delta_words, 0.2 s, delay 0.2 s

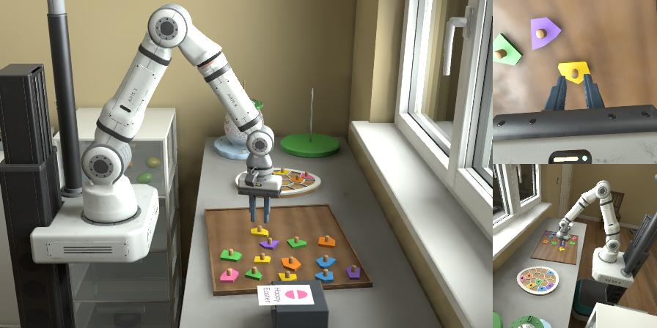R 40 751 1580, 0 100 0, -98 0 22, 25. Camera 809, 0 35 94, 100 0 0

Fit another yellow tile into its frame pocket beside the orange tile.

R down 3 near 1 tipaway 0
